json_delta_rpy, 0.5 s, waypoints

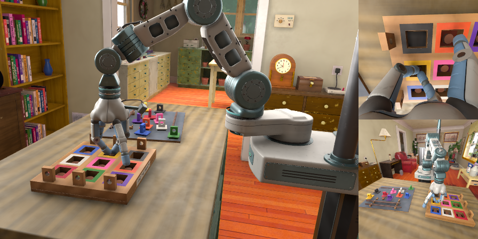R 585 207 43, 0 0 -100, 70 71 0, 0, tips 0 -9 157, 109 0 149, 0 9 157, -109 0 149. Base. Camera 230 978 396, 19 -94 -29, -98 -21 4

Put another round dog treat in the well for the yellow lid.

{"arm": {"position": {"x": -0.4, "y": -0.4, "z": -1.0}, "grip": 0.04, "thumb": {"thumb_x": 0.0, "thumb_y": -3.1, "thumb_z": -0.2}, "index": {"index_x": 14.5, "index_y": 0.0, "index_z": -10.9}, "middle": {"middle_x": 0.0, "middle_y": 3.0, "middle_z": 0.0}, "ring": {"ring_x": -15.0, "ring_y": 0.0, "ring_z": -11.2}}, "base": {"forward": 0.2, "left": 0.0, "turn_left": 0.0}}
